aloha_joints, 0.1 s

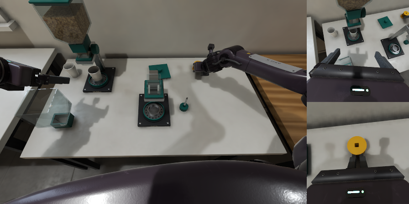R joints 71 56 -89 80 -38 -24 -70, 668 -354 21, 61 -8 -79, -13 -99 -1, 10. L joints 56 89 -33 130 -69 3 -72, 473 275 267, 57 -29 -77, -46 -89 0, 110. Torso joints 669. Base. Camera 124 -10 587, 53 -8 -84, -14 -99 0
[0.980, 1.545, -0.581, 2.268, -1.213, 0.054, -1.264, 1.00, 1.239, 0.974, -1.552, 1.397, -0.655, -0.427, -1.219, 0.09, 0.669, 0.000, 0.000, 0.000]

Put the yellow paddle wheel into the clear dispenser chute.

[0.980, 1.545, -0.581, 2.268, -1.213, 0.054, -1.264, 1.00, 1.238, 0.974, -1.552, 1.397, -0.655, -0.428, -1.219, 0.00, 0.669, 0.000, 0.000, 0.000]
